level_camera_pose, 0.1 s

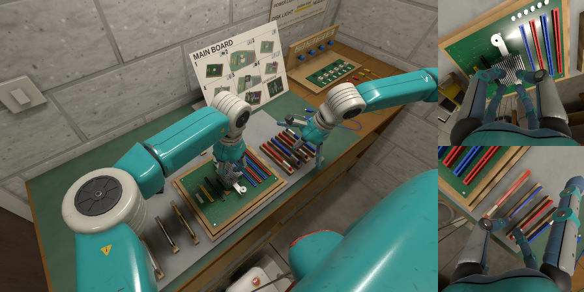R 242 562 431, -26 96 11, 77 13 62, 13, tips 0 -14 123, 95 0 110, 0 13 123, -90 0 114. L 20 540 348, 1 100 0, 51 0 86, 26, tips 0 19 123, 19 0 123, 0 -20 123, -20 0 123. Base. Camera 1521, -1 79 61, 100 2 0
R561640358474596511577513562013t500500500i500500500m500500500r500500500 L505635337501600500551500586026t500500500i500500500m500500500r500500500 B500500500

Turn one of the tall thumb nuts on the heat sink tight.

Ri502500498r496500496 L501635342501600500529500596025t500499500
